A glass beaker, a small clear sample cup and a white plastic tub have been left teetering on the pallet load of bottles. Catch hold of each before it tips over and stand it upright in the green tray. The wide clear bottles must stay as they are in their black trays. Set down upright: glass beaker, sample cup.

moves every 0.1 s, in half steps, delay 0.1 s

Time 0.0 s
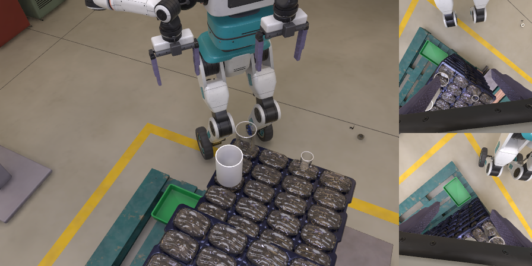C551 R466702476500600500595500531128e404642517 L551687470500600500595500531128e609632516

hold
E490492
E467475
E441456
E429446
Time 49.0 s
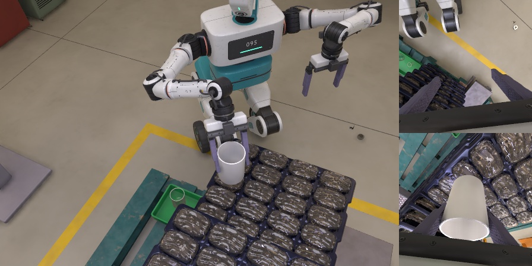C551 R510737403512587452597500524088e446710475 L604747498500600500595500531128e654698551

hold
R478498510500504500500
R453496525500510500500
R428494538500514500500
R411496547502516499500
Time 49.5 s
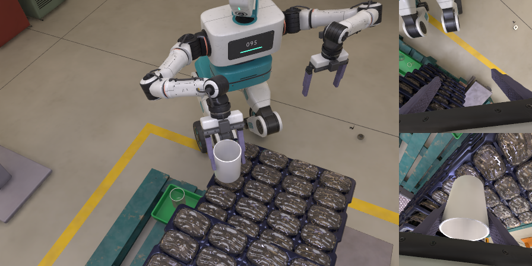C551 R504736407510586450598500519088e438711478 L604747498500600500595500531128e654699551

R404500551502518499500
R403504553502520501500e428506547
R403512553502520501500e429508552
R403522553502520501500e431512558
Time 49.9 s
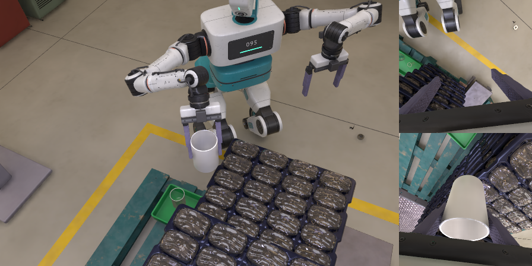C551 R485736417504586449600500507088e426712486 L604747498500600500595500531128e654698551

R410542549502518499500
R421560544502516499500
R439580533502512501500
R457594524502508501500
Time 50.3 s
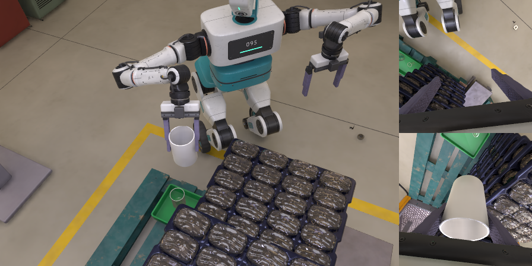C551 R464747429497586449600500493088e408718504 L604747498500600500595500531128e654699551

R475602515
R488606509500502500500
R495608505
R495608505
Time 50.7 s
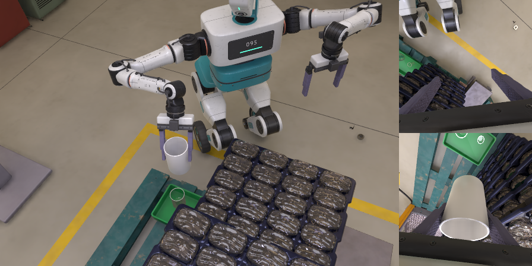C551 R459767432494586450599500490088e404721510 L604747498500600500595500531128e654699551

R495608505
R495608505
R495608505
R495608505499502498500
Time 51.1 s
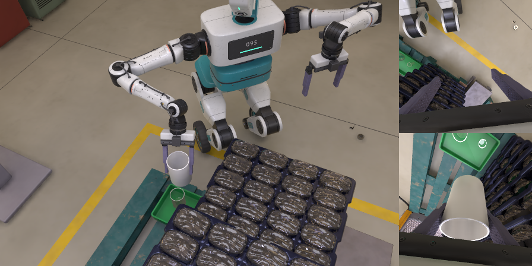C551 R458794433494587450599500489088e404725512 L604747498500600500595500531128e654699551

R495608505
R495608505
R495608505e518524474
R495606505e521524471
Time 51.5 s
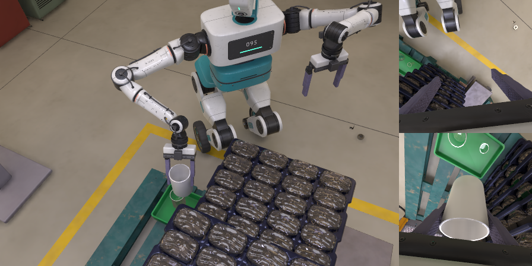C551 R457819434495586450599500488088e406731508 L604747498500600500595500531128e654699551

R495604504
R493608506
R495608505
R495606505500502500500
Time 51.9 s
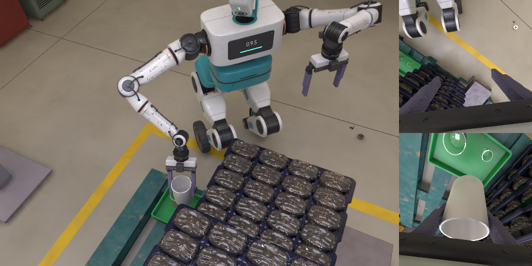C551 R456840435495586450599500489088e410737503 L604747498500600500595500531128e654698551

R495604505
R495596505
R497574503e532540487
R497548503
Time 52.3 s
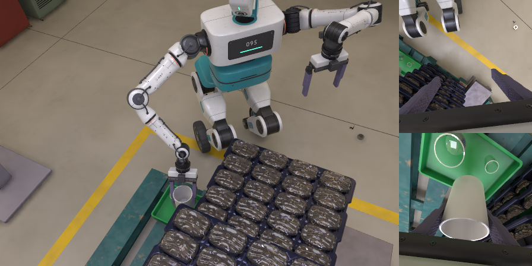C551 R455863436494586450599500488088e418749499 L604747498500600500595500531128e654698551

R498522501
hold
hold
hold
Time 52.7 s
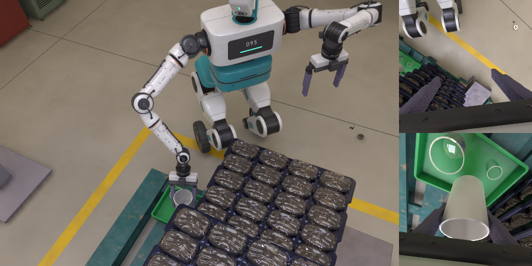C551 R455870436494586450599499488088e421753498 L604747498500600500595500531128e654698551

R499522496
R497546490
R499566488
R499574488
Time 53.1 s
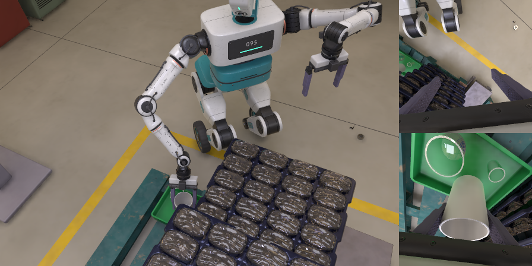C551 R455879434494587450599500488088e426759497 L604747498500600500595500531128e654698551

R498570494
R499558498
R500540500
R501524502
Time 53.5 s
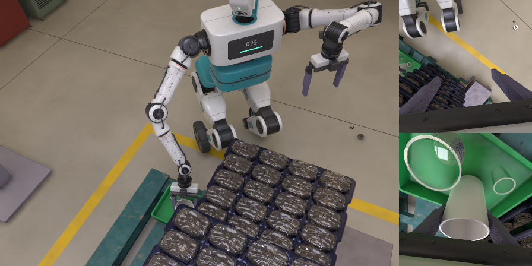C551 R454892433494586450599499488088e435769499 L604747498500600500595500531128e654698551

R501510502
hold
hold
R498502501500500500524
Re504498493
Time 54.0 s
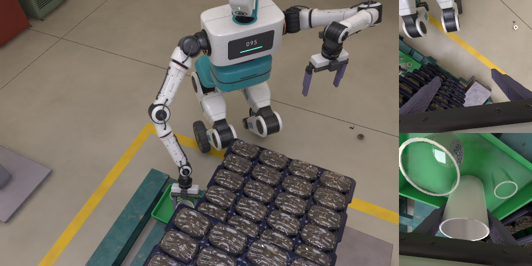C551 R454893433494586450599500488088e436770499 L604747499500600500595500531128e654698551

hold
hold
hold
R502500499
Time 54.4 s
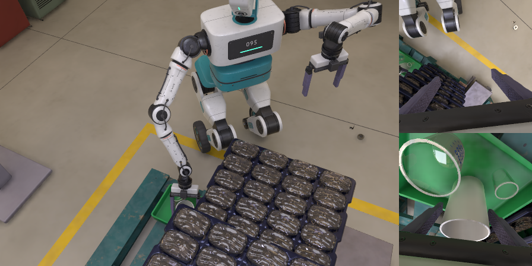C551 R454893434494586450599500488112e437770498 L604747498500600500595500531128e654698551

R502490506
R502474514
R502454524
R505440534
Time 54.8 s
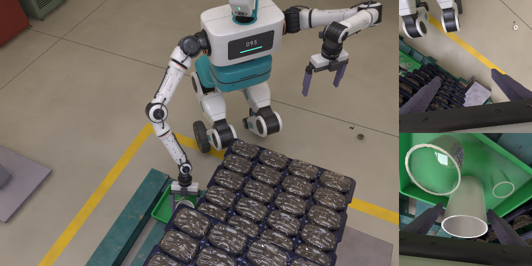C551 R455888437494586450599500488112e431766499 L604747498500600500595500531128e654698551

R504430538
R503426541
R504422536500500500516
R503418528e457444510
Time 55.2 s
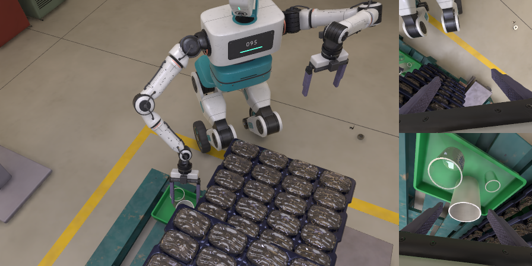C551 R456874444494586450599500488112e421758501 L604747498500600500595500531128e654698551

R501412520e461440509
R500408515
R501410512
R501416510
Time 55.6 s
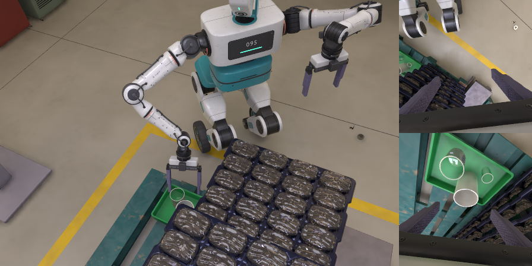C551 R456854449494586450599500488128e412745504 L604747498500600500595500531128e654699551

R500430508
R501450504
R501472502
R501490502
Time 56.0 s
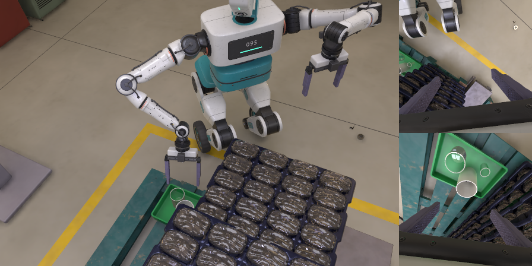C551 R457840450494586450599500488128e407736509 L604747498500600500595500531128e654699551

hold
hold
hold
hold
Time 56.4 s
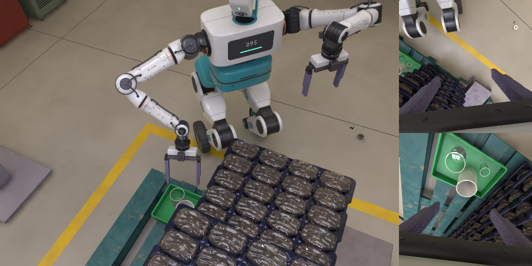C551 R457839450494586450599500488128e406736509 L604747498500600500595500531128e654699551

hold
hold
hold
hold
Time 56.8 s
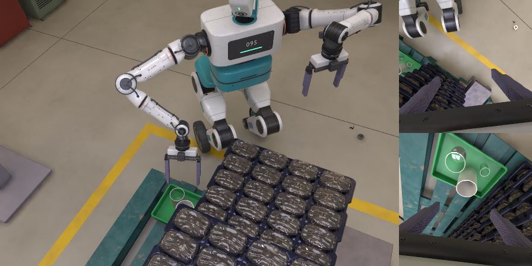C551 R457839450494586450599500488128e406736509 L604747498500600500595500531128e654699551

done
